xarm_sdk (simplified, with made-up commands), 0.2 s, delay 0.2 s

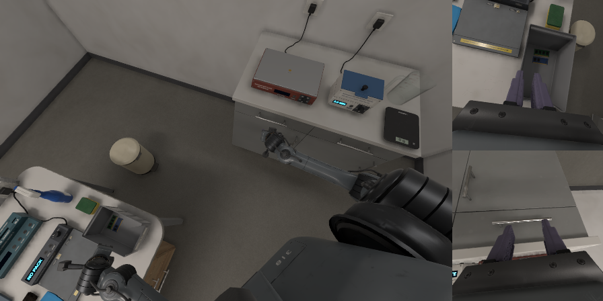R 396 -490 161, 43 -48 -77, 74 67 -1, 50. L 422 429 221, 46 29 -84, 53 -85 0, 18. Base. Camera 203 -35 1014, 28 -23 -93, -63 -78 0
right.set_servo_cartesian([395.8, -490.1, 161.4, -179.4, 40.1, 132.7])
right.set_gripper_position(457)
left.set_servo_cartesian([422.4, 428.8, 221.0, -179.8, -32.9, 32.0])
left.set_gripper_position(163)
base.move(0.0, 0.0, 0.0)

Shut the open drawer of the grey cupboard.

finish()
